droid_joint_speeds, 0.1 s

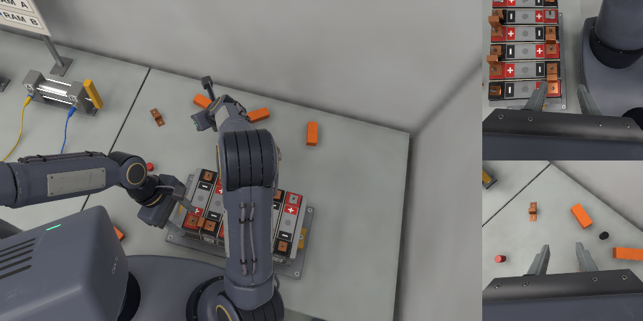R joints -32 46 -26 95 41 20 119, 586 -30 148, 44 35 -83, 61 -79 0, 45. L joints -39 15 -3 129 20 40 95, 249 -31 213, -14 -48 -87, -96 29 0, 52. Torso joints 579. Base. Camera -4 -156 1099, 43 1 -90, 10 -99 4

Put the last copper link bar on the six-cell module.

[-0.29, 0.52, -0.12, -0.41, 0.10, -0.02, 0.41, 0.60, 0.53, -0.31, -0.26, 0.25, -0.19, 0.30, -0.82, 0.53, 0.000, 0.000, 0.000, 0.00]
